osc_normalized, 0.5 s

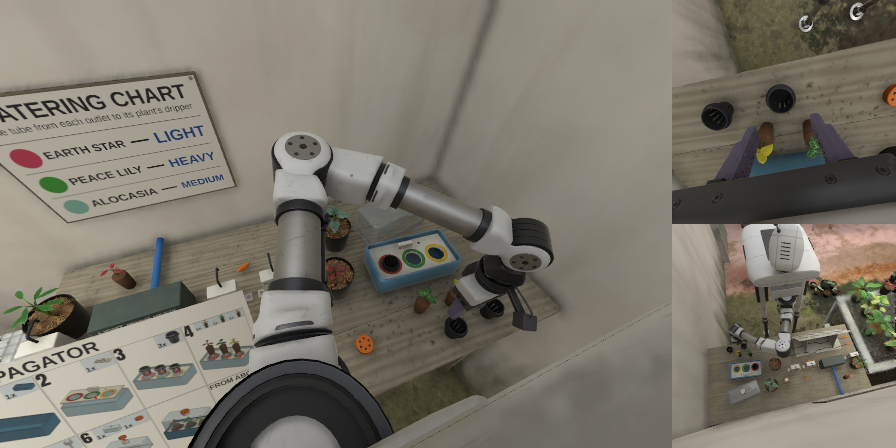R 364 -381 931, 1 0 -100, -1 100 0, 62. Base. Camera 243 -29 1466, 62 -24 -74, -36 -93 0

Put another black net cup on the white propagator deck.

[-0.042, -0.016, -0.307, 0.000, 0.000, 0.000, -0.13, 0.000, 0.000, 0.000]
